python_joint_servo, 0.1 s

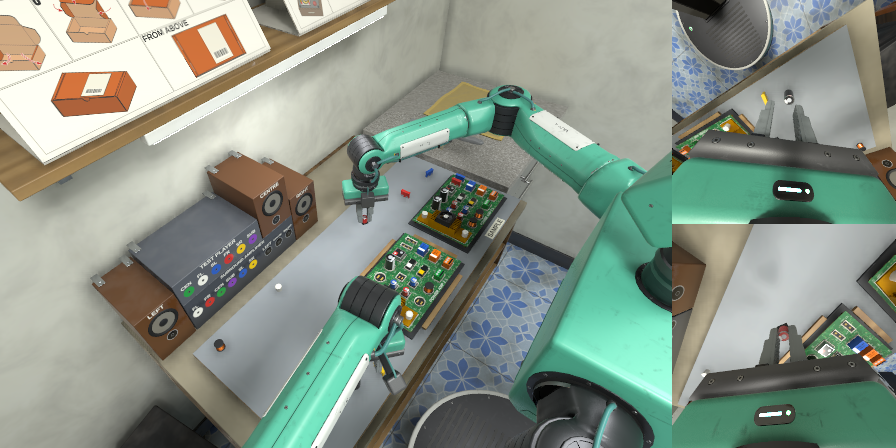R joints 91 33 -94 94 -90 86 105, 620 -136 109, 0 0 -100, -69 -72 0, 14. L joints 96 59 -89 142 -83 92 -138, 362 218 167, 0 0 -100, 66 75 0, 29. Torso joints 639. Base. Camera 199 467 867, 45 -52 -73, -78 -62 -4
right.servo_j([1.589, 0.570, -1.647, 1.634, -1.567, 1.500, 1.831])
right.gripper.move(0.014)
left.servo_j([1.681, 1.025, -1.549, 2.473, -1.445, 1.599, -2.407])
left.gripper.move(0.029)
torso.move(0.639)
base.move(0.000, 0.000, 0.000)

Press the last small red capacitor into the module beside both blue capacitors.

right.servo_j([1.595, 0.583, -1.633, 1.739, -1.565, 1.515, 1.496])
right.gripper.move(0.000)
left.servo_j([1.681, 1.024, -1.549, 2.471, -1.446, 1.599, -2.408])
